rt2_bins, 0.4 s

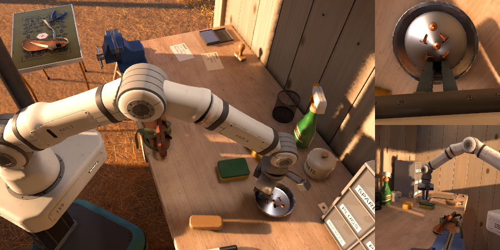R 686 272 910, -1 0 -100, -14 -99 0, 13. Camera 668 -233 1748, -28 59 -76, 90 44 0

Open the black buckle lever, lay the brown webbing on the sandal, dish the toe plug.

0 128 129 161 128 128 128 224
